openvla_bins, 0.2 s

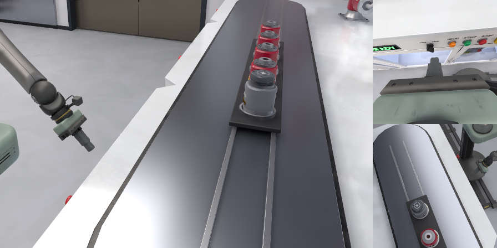R -316 75 1310, 59 77 25, -22 44 -87, 0. Base. Camera 1451, 6 -88 -47

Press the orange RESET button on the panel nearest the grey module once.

128 128 128 128 128 128 0 94 129 128
